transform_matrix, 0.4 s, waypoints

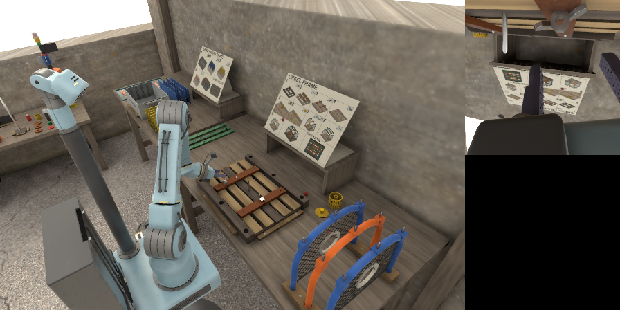R 425 265 106, 83 -22 -52, 9 96 -27, 58. Base. Camera -10 -622 950, 39 70 -60, 84 -54 -8
matrix: -0.556 0.090 0.826 0.425 -0.173 0.960 -0.220 0.265 -0.813 -0.265 -0.518 0.106; gripper: 0.058
base: 0.000 0.000 0.000

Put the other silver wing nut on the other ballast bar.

matrix: -0.562 -0.005 0.827 0.427 -0.315 0.926 -0.208 0.268 -0.765 -0.377 -0.522 0.100
